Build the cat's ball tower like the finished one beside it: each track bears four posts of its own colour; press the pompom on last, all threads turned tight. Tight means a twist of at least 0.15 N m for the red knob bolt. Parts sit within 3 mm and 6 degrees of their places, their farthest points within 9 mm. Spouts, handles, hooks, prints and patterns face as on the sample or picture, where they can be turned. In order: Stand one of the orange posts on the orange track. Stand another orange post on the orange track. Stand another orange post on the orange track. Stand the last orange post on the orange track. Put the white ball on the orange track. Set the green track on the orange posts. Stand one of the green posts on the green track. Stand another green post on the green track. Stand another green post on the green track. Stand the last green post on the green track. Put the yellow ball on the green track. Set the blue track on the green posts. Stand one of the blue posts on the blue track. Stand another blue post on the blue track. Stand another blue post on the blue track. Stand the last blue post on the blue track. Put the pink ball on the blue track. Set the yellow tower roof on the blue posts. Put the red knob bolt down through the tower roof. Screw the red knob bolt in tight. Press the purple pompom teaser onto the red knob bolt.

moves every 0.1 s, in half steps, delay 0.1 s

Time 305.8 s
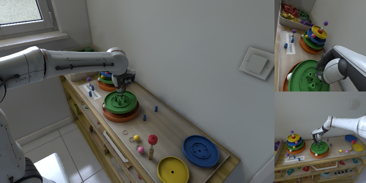C537 R480633428500600500513500599003t522555676i534577678m508582678r486560579l469560572e414546319

R497514496
R499514497
R500514496
R498516495
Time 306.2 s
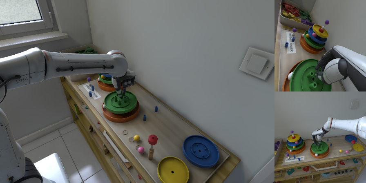C537 R480636428500600500513500599003t522555676i533577678m508582678r486560579l469560572e414546319

R498518495
R499518497
R499514497
R499512497
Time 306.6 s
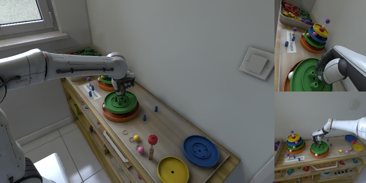C537 R480638428500600501513499599003t522555676i533577678m508581677r486560579l469560572e414546319

Rt498517494
hold
Rt498513496i499497499m500492497
R501508498t499504499i500499500m500497499
R501506498t500499500i500501500m500501500
R502502501t500499500i500501500
R502494501t500499500i500502500m500502500
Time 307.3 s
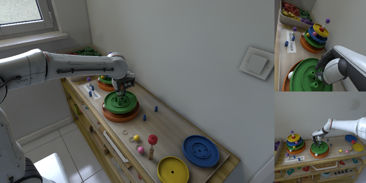C537 R480638428500600500513500599007t521552677i534578678m508582677r486560579l469560572e415546320

R500474500t500499500i500502500m500502500
R500454496t500495499i500507499m500506500r500499502l500499502
R506442480500492500500t500488499i500513500m500511500r500496504
R514442462500482500500t500487500i500514501m501511501r500498508l501497507
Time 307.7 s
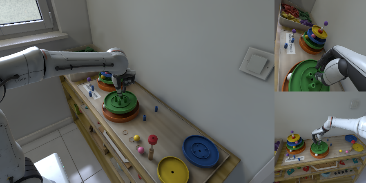C537 R481630427500600500511500599021t521546676i534586677m508589677r486558582l469559574e413545318

R521464443500472500500t500492501m501506501r500499506l501498504
R523492431500466500500i500503500r500500504l501498507
R526512426499464502500r500500503l501499506
R526520426497464501500r500500503
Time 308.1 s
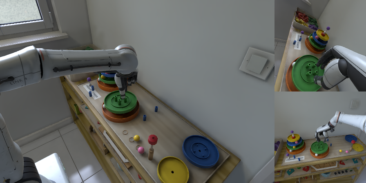C537 R485627413501600501488499599036t521538677i534595678m509596678r486557589l470556582e414545317

R528524427497464501500r500500503
R525524427496464503500r500500503l500500501
R527526424496464503500r500500503
R526526426497466501500
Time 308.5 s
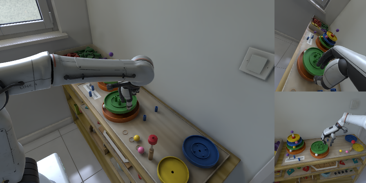C537 R491632398501600501462499592036t521538677i534595678m509596678r486557593l470555584e420546318

R525524427497464501500
R526524426497464501500
R528526427496464503500
R525526427496464503500
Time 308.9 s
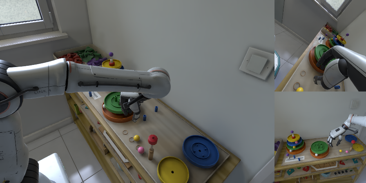C537 R497637382501600502439499579036t521538677i534595678m509595678r486557594l469556584e428548319

R525530427496464500500
R523532435496466500500
R517536452497474501500
R509536471497484501500
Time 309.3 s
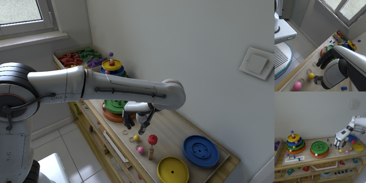C537 R502643369501600502422499563036t521538677i534595678m509595678r486557594l470556584e436551320

R502524488497490501500
R500510496497496501500
hold
hold
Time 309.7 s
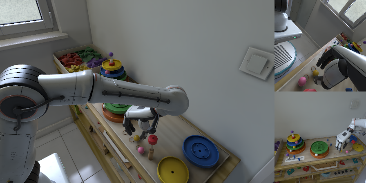C537 R502647368500600501419500559036t521538677i534595678m509595678r486557594l470556584e438552320

hold
R500514500
R500528500
R498532499
R499526497
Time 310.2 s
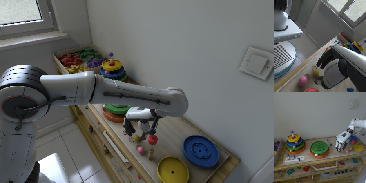C537 R502651368500600500419500559036t521538677i534595678m509595678r486557594l470556584e440552321

R499514497
hold
R498498499
hold
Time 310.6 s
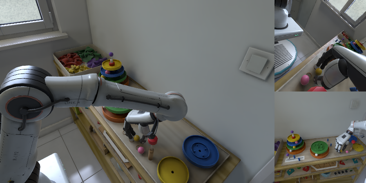C537 R502654368500600500419500559036t521538677i534595678m509595678r486557594l470556584e440553321

Rt500504500i500497500m500496500
Rt500507500i500495500m500494500
Ri500495500m500494500
Rt500506500i500495500m500494500
Rt500506500i500495500m500494500
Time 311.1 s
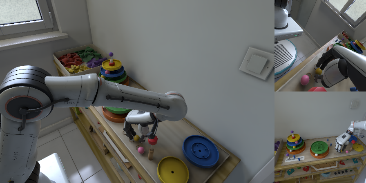C537 R502654368500600500419500559024t521544677i534590678m509589678r486557594l470556584e440553321

Rt500501499i500495500m500499499
Rt500500499i500495500
Rt500504499i500499500m500497499
Rt500509498i499499499m500495499r500500499l501500499
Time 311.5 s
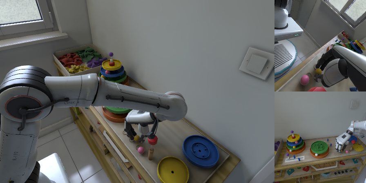C537 R502654368500600500419500559021t521544677i534584678m509588678r486557594l470556584e440553321

Rt501512498i499498499m500494499r500500496l501501496
Ri499497499r500500496
Rm500494498r500500496l501501496
Ri499496498r500500496l501501497
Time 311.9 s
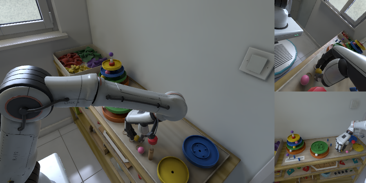C537 R502653368500600500420500559019t522546677i534585678m509588679r486557590l470556581e440553321

Rt500511497m500493497r500500496l500501497
Rt500512497r500501496l500501497
R498496499r500501496l500501497
R498478499m499493497r499501496l500501497
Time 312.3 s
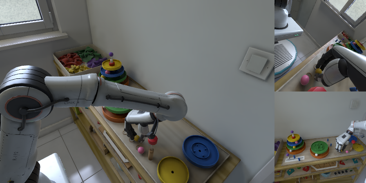C537 R502653368500600500419500559019t522546677i533585677m509588679r486558585l470558576e440553321

R497456501r499501497l500501497
R494434506499500502500
R487422516497502505500r500502498l500501498
R472428535494504511500
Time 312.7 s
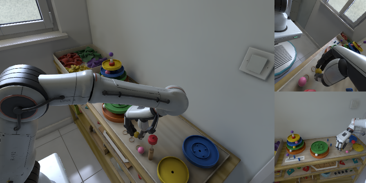C537 R501643369499600500420499560018t522546677i533584677m509588679r486559581l469559573e437551321

R456444556494504515500
R446468571493504517500t500512496r499502499
R441486575492506519500
R438494578492506519500
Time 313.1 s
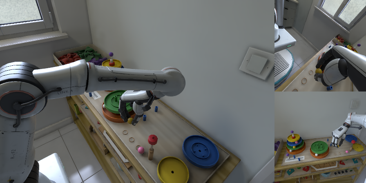C537 R491633381489599495422494562018t522547677i533585677m509588679r486561579l469560572e436552325

R438496578495506518500
R437496580495506518500
R440496579495506518500
R443498572496506516500
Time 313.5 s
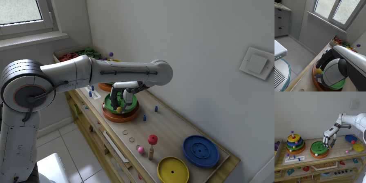C537 R478632398476597490426489566018t522547677i533585677m509588679r485561579l469560572e437553331

R446504566497506514500
R461512547499506511500
R475518530501504507500
R489512512502502505500
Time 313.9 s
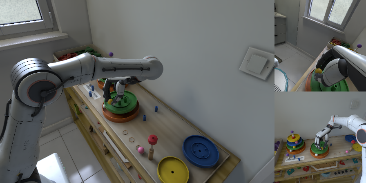C537 R468633410468594487429485569018t522547677i533585677m509588679r485561579l469560572e438555336

R496504503
hold
hold
R500504496t499510498i500497500
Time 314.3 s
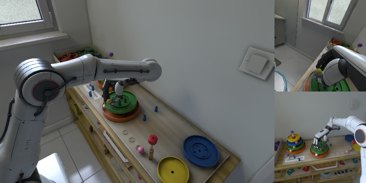C537 R467635412465593488430483569018t522547677i533585677m509588679r485561579l469560572e438556337

R499510493t499508498i500498500m500494498
R498514495t499507498i500499500m500495498r500500501l501499501
R497514496t499507498r500499502l501499502
R499512497t499506498r500499503l501498503
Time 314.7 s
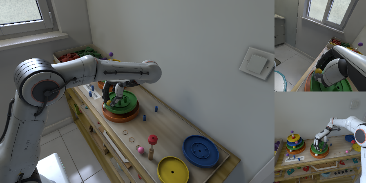C537 R467637411465593488430483569019t521546677i534585678m509588679r485561580l469559573e439556337

R499508497m500496498r500499503l501499503
Rt499505499r500499503l501499503
R498498499i500499500r500499503
Ri500500501m500496499l501499502
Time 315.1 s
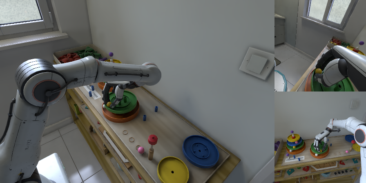C537 R467639411465593488430483569019t521546677i534585678m509588678r486559584l469558576e439556337

Ri500501500r500499502l501499502
Ri500500499
hold
Ri500499500r500500501l500500501
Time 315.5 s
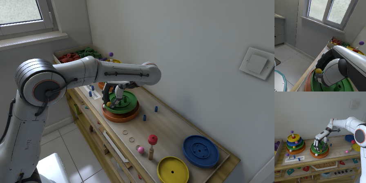C537 R467639411465593488430483569019t521546677i534585678m509588679r486558587l470556579e439556337

hold
Rt500504499
hold
R499498497
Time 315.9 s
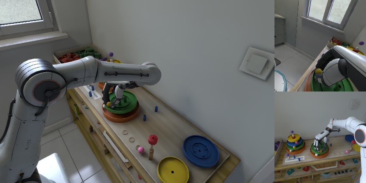C537 R467639411465593488430483569019t521546677i534585678m509588679r486558588l469556579e439556337

hold
Rt500502499m500498499
Rt500501500m500501500
Rt500499500i500501500
Rt500498500i500502500m500502500
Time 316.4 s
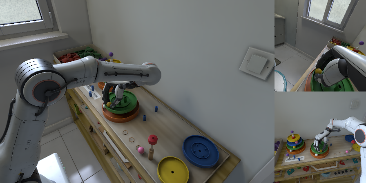C537 R467639411465593488430483569021t521545677i534585678m509589679r486558588l469556579e439556337

Rt500498500i500503500m500502500
Rt500497500i500504500m500503500
Rt500495500i500506500m500504500r500499502l500500502
Ri500505500m500503499r500500503
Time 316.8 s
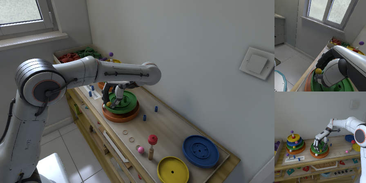C537 R467639411465593488430483569027t521542677i534589678m509592679r486558588l469556580e439556337

Rm500501499r500500503l500500502
Rr500500503l501500502
Rt501500500l501500502
R499496497r500499502l501500502
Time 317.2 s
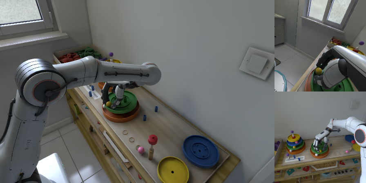C537 R467639411465593488430483569033t521539677i534593678m509594678r486558592l469556583e439556337

R499490497l501499502
R499480497
R499472497r500500501
R499466497
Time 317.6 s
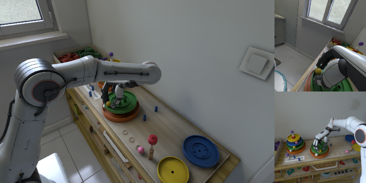C537 R467637411465593488430483569033t522539677i534593678m509594678r486557593l470555585e438556337

R497472496
R499484497
hold
hold
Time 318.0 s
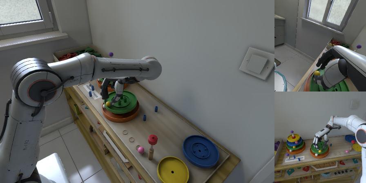C537 R467631411466593488430483569033t522539677i534593678m509594678r486557594l470555585e437555336

hold
hold
hold
hold
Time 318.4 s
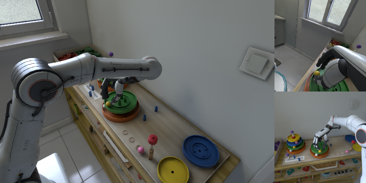C537 R467632411465593488430483569033t522539677i534593678m509594678r486557594l470555585e438555336

hold
hold
hold
hold
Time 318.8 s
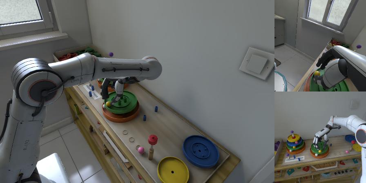C537 R467632411465593488430483569033t522539677i534593678m509594678r486557594l470555585e438555336

hold
R498498499500502500500
R495500502500510500500t500499500i500502500m500501500
R492500502500516500500
R493500501501512498500
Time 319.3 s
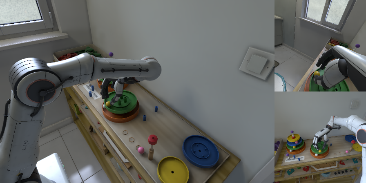C537 R466632412464593490434483574035t521538677i534595678m509595678r486557594l470555585e436554334

hold
hold
R499498497502500501500
hold
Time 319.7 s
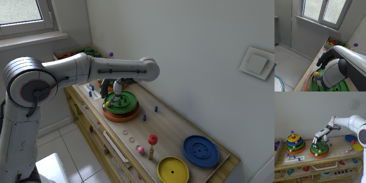C537 R465632412465593491436483575036t521538677i534595678m509595678r486557594l470555585e435553333

R499500497
R498514499
R498528499
R499532497
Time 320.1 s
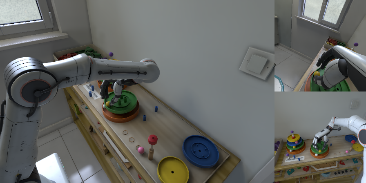C537 R465635412465593491436483575036t521538677i534595678m509595678r486557594l470555585e436554334

R499526497
R499514497
hold
hold
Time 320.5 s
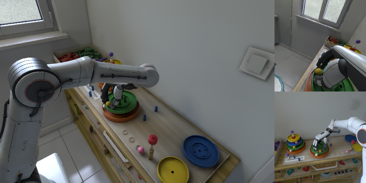C537 R465639412464593491436483575036t521538677i534595678m509595678r486557594l470555585e437554335

Rt500505500i500497500m500497500
Rt500507500i500495500m500495500
Rt500507500i500495500m500495500
Rt500506500i500495500m500495500
Rt500506500i500495500m500495500
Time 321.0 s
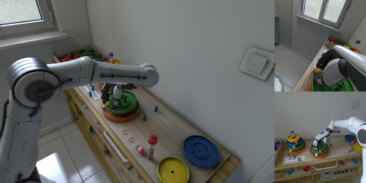C537 R465639412465593491436483575024t522545677i534590678m509590678r486557594l470555585e436554334

Rt500500499i500495500m500499499
Ri500494500m500500499
Rt500507498i499499499m500496499r500500499l500500499
Rt501513498i499499499m500494499r500500496l500501497
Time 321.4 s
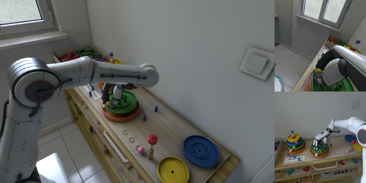C537 R465639412465593491436483575021t522544677i534585679m509589678r486557594l470555585e436554334

Rm500495499l501500496
Rt500510498i499497499m500495498r500500496l501501496
Ri499496499r500500496l501501496
Rm500494498r500500496l501501496
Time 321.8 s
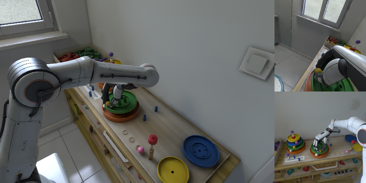C537 R465639412465593491436483575019t522547677i534587678m509589679r486557589l470556580e436554334

Rr500501496l500501497
Rm500494497r500501496l500501497
R499496497m500493497r500501496l500501497
R501478498500496500500r499501496l500501497
